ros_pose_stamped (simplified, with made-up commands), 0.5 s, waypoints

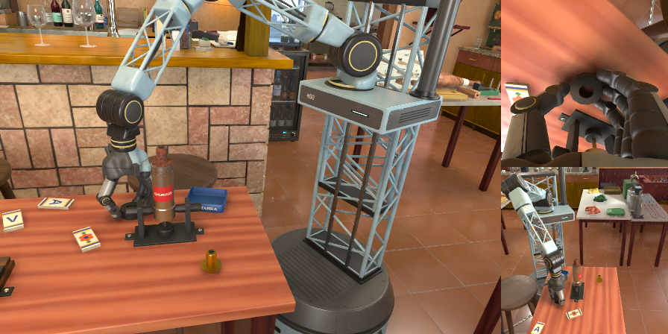R 798 -78 24, 0 0 -100, -100 -9 0, 58, tips 0 -38 175, 30 29 177, 0 42 179, -30 29 177. Camera 1057 771 570, -55 -71 -43, -80 59 6
pose: {position: {x: 0.7983, y: -0.0784, z: 0.0242}, orientation: {x: -0.740, y: 0.673, z: -0.001, w: 0.001}}
gripper: {position: 0.0575}
thumb: {thumb_x: 0.0000, thumb_y: -0.0383, thumb_z: 0.1754}
index: {index_x: 0.0303, index_y: 0.0291, index_z: 0.1768}
middle: {middle_x: 0.0000, middle_y: 0.0425, middle_z: 0.1786}
ring: {ring_x: -0.0303, ring_y: 0.0291, ring_z: 0.1768}

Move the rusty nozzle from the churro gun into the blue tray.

pose: {position: {x: 0.7957, y: -0.0771, z: 0.0634}, orientation: {x: -0.742, y: 0.670, z: -0.001, w: 0.000}}
gripper: {position: 0.0735}
thumb: {thumb_x: 0.0000, thumb_y: -0.0466, thumb_z: 0.1757}
index: {index_x: 0.0303, index_y: 0.0433, index_z: 0.1778}
middle: {middle_x: 0.0000, middle_y: 0.0495, middle_z: 0.1775}
ring: {ring_x: -0.0303, ring_y: 0.0443, ring_z: 0.1779}
